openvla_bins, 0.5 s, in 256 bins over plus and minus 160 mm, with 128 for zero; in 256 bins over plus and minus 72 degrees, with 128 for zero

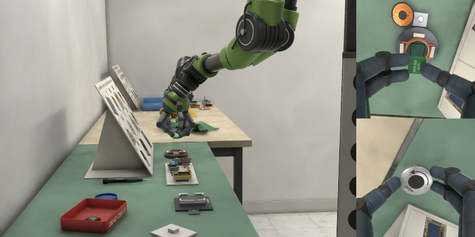R -10 37 1744, 3 99 14, 64 9 -76, 39, tips 0 -29 145, 12 27 146, -12 27 146. L -5 63 1539, 1 99 15, -100 2 -6, 12, tips 0 15 129, 12 -15 131, -12 -15 131. Base. Camera 356, -2 -99 -15

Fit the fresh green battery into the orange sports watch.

128 128 129 128 128 128 48 128 128 128 128 128 128 128 128 128 128 146 130 128 128 128 0 128 128 128 128 128 128 128 128 128 128 128 128
